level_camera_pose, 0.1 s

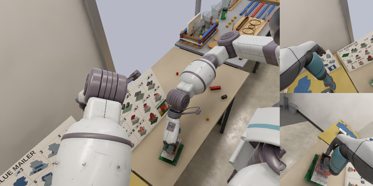R 42 952 489, -2 100 -5, -49 -5 -87, 2, tips 24 41 133, 27 71 135, 9 55 93. L -195 547 408, 0 100 0, 77 0 -64, 119, tips 22 14 152, 30 -130 154, 6 -130 154. Base. Camera 1052, -9 74 67, 99 12 0
R511738372498600495451495413002t500500500i500500500m500500500 L451637352500600500577500436119t500500500i500500500m500500500 B500500500

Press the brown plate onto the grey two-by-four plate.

R510739372498600494451494413000t500504500i500501500
